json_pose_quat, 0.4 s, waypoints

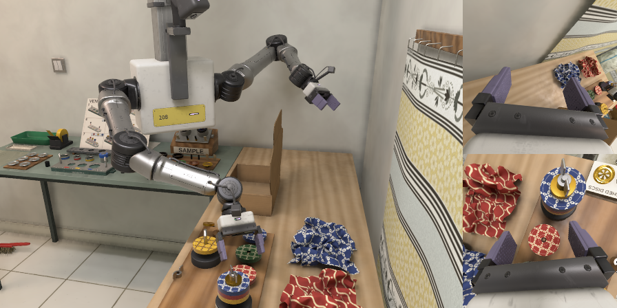R 714 -6 109, 68 -7 -73, -10 -99 0, 94. L 318 531 382, 79 26 -55, 43 -88 20, 94. Base. Camera 1503 -349 706, -87 35 -34, 37 93 -1
{"right": {"position": [0.714, -0.006, 0.109], "rotation": [0.017, 0.930, -0.047, 0.364], "gripper": 0.094}, "left": {"position": [0.318, 0.531, 0.382], "rotation": [0.020, -0.846, -0.242, -0.475], "gripper": 0.094}, "base": [0.000, 0.000, 0.000]}

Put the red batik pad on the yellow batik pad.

{"right": {"position": [0.715, -0.007, 0.049], "rotation": [0.018, 0.928, -0.046, 0.368]}}
